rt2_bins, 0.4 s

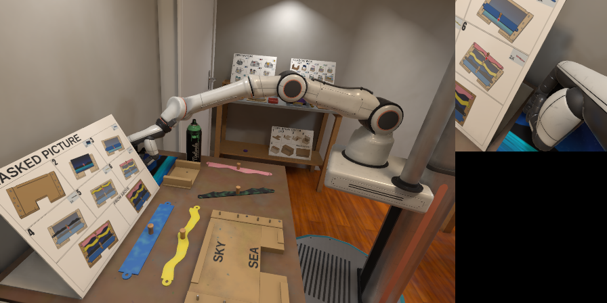R 827 458 36, -9 32 -94, 86 51 9, 0, tips 30 63 114, 24 68 177, 9 62 106, -14 57 94, -32 55 85. Base. Camera 219 1039 519, 35 -83 -43, -90 -42 7

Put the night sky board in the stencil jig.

0 128 140 114 129 126 128 255 128 128 128 128 128 128 128 128 128 128 128 128 128 128 128 128 128 128
